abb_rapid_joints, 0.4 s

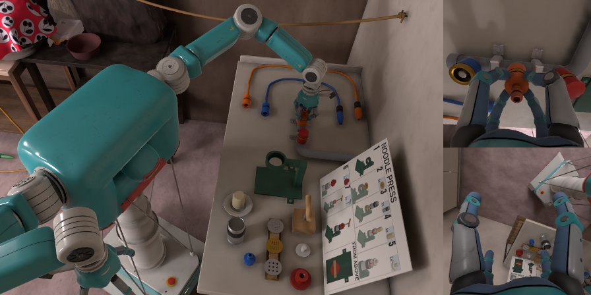R joints 127 92 -90 117 -53 102 142, 327 -329 376, 0 0 -100, 0 100 0, 126, tips 0 -73 123, 72 0 123, 0 72 123, -72 0 123. L joints 86 94 -109 84 -69 63 -17, 414 596 92, 1 -1 -100, 96 -27 1, 32, tips 0 22 123, 23 0 123, 0 -23 123, -22 0 123. Torso joints 402. Base. Camera 659 -439 1147, -32 54 -78, 85 52 1
T_ROB_R: MoveAbsJ [126.8,92.3,-89.8,117.4,-53.4,101.8,142.3], vmax, fine, tool0;
T_ROB_R: g_MoveTo 126.1;
T_ROB_R: Set_thumb [0.0,-72.6,123.2];
T_ROB_R: Set_index [72.4,0.0,123.3];
T_ROB_R: Set_middle [0.0,72.4,123.3];
T_ROB_R: Set_ring [-72.4,0.0,123.3];
T_ROB_L: MoveAbsJ [85.7,94.0,-109.0,83.6,-69.0,63.2,-16.6], vmax, fine, tool0;
T_ROB_L: g_MoveTo 32.2;
T_ROB_L: Set_thumb [0.0,22.1,123.3];
T_ROB_L: Set_index [23.2,0.0,123.0];
T_ROB_L: Set_middle [0.0,-23.5,122.7];
T_ROB_L: Set_ring [-22.5,0.0,123.0];
Set_torso [401.5];
Set_base [0.0,0.0,0.0];

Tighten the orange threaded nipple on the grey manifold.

T_ROB_R: MoveAbsJ [126.6,92.4,-89.9,117.6,-53.6,101.6,142.3], vmax, fine, tool0;
T_ROB_R: Set_middle [0.0,72.3,123.3];
T_ROB_L: MoveAbsJ [83.3,94.3,-105.9,84.0,-70.4,63.6,-70.4], vmax, fine, tool0;
T_ROB_L: g_MoveTo 17.0;
T_ROB_L: Set_thumb [0.0,6.1,115.3];
T_ROB_L: Set_index [1.1,0.0,113.0];
T_ROB_L: Set_middle [0.0,-2.5,112.7];
T_ROB_L: Set_ring [-0.5,0.0,112.0];
Set_torso [403.0];
